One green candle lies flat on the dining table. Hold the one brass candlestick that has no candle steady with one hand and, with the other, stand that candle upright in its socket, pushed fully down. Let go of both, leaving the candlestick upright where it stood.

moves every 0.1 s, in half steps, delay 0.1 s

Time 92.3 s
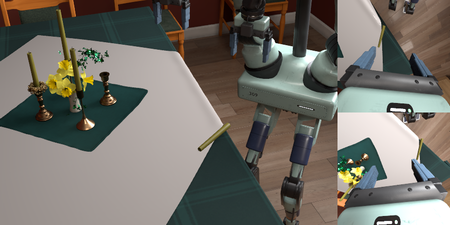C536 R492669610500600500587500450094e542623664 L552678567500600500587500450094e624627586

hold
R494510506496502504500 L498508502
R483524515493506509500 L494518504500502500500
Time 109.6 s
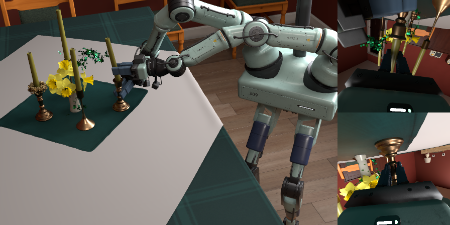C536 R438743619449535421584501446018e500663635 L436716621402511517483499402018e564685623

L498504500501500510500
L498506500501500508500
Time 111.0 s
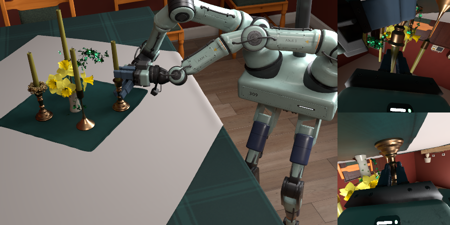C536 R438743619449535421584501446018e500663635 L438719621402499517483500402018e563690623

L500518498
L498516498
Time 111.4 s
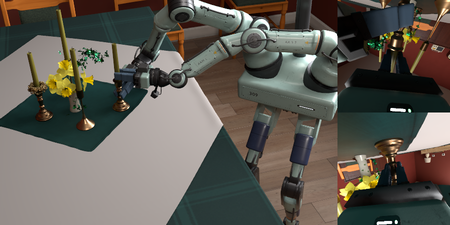C536 R438743619449535421584501446018e500663635 L438721621402498518482500402018e563692623

L498508498
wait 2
L498508498500498498526
L498506498
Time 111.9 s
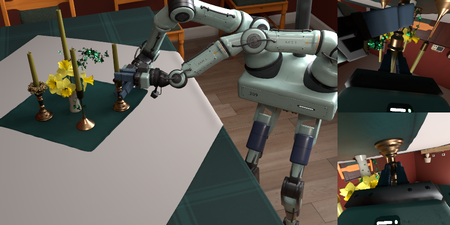C536 R438743619449535421584501446018e500663635 L438721621402498518482500402018e563692623

hold
L500498502
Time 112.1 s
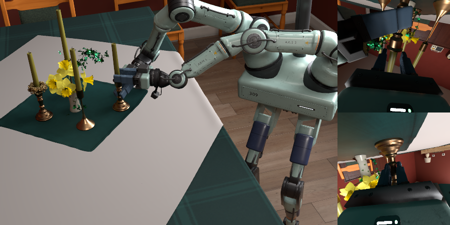C536 R438743619449535421584501446018e500663635 L438721621401498517483500401044e563692623

L512498497
R504520498 L528498494e506454506
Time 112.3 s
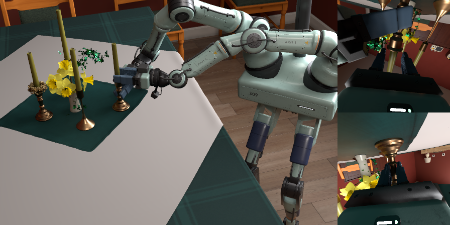C536 R438743619449535421584501446018e500663635 L438721621401498517483500401044e563692623

R498506502504502494500 L549498490e511432509
R491492507504506496500 L567498491e517420513
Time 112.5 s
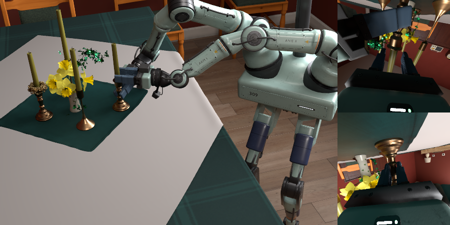C536 R438743619449535421584501446018e500663635 L440721620401498517483500401044e564689624

R477490514504520496500e513480493 L579496490e522418518
R462488523502534500500e515480489 L585492487e524422518
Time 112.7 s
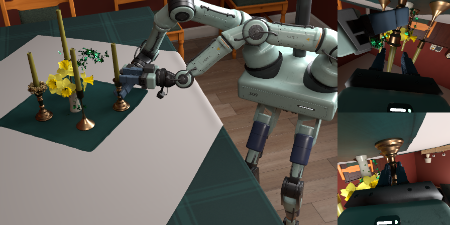C536 R438743619449536422584500446019e501662635 L445721619401498517483500401044e565682625

R460492527500544500500 L585488485e523430516
R462496527500548500500 L579488486
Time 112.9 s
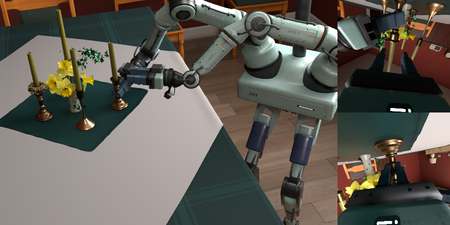C536 R435742621443537427579500439018e502660634 L452720619401499517483500401044e567675627

R464498527500550500500 L565490489
R464498527500548500500 L550492492
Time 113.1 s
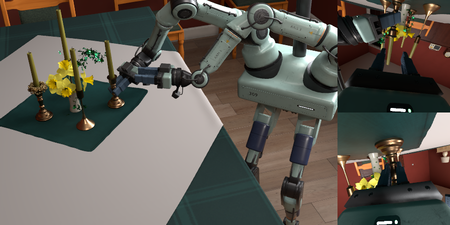C536 R432742623434537435570500428018e503659633 L460719617401499517483500401044e569670628

R464500527500546500500 L530494494
R464502527500542500500
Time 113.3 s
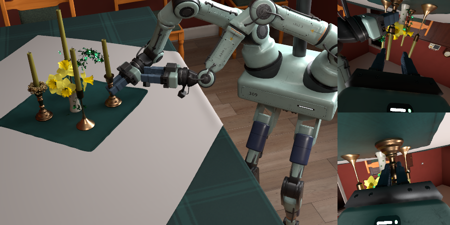C536 R428742626425537446558500419018e505657632 L464718617401499517483500401044e571666628

R468510523500532500500 L502498498
R475518518500520500500
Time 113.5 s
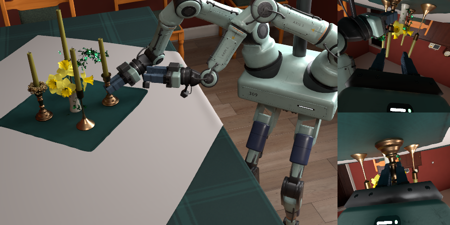C536 R425742628418538456547500412018e506656630 L466718616401499517483500401044e571665628

R485522511500510500500
R494520506
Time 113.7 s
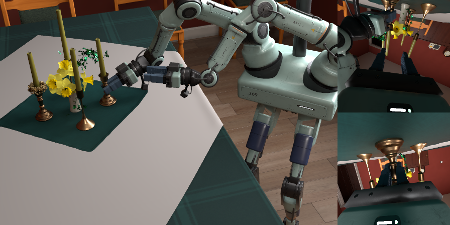C536 R423743630415538462540500409018e505658629 L466718616401499517483500401044e571665628

hold
hold
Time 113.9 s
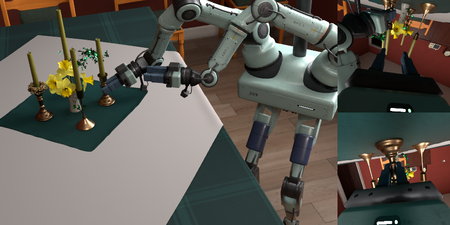C536 R422743630414536464539500408018e505659628 L466718616401498517483500401044e571665628

R500520502
hold
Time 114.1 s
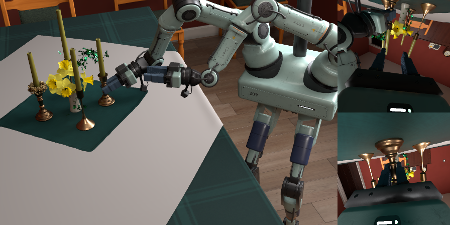C536 R422743630414535464539500408018e505659628 L466718616401498517483500401044e571665628

hold
R502520502502500496530
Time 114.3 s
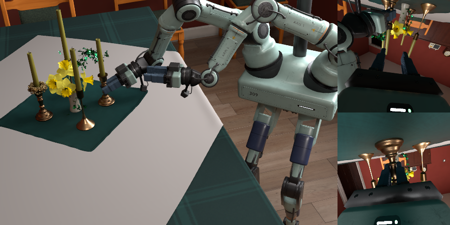C536 R422743630414535464539500408018e505659628 L466718616401498517483500401044e571665628

hold
hold
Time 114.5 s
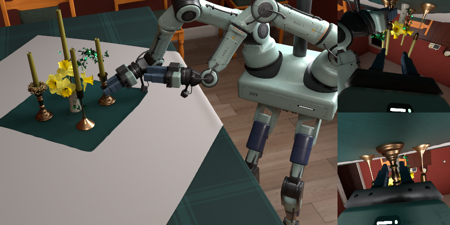C536 R422745630414537464539500408046e504660628 L466718616401499517483500401044e571665628

hold
hold
